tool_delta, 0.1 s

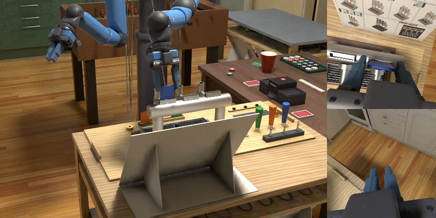R -443 536 1683, -33 64 -69, -90 0 44, 16. L 18 554 1419, 14 93 -35, -93 0 -38, 58. Base. Camera 838, 0 41 91, 100 -1 0

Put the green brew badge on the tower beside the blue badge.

R500500500 L496499495500500500506 B500500500
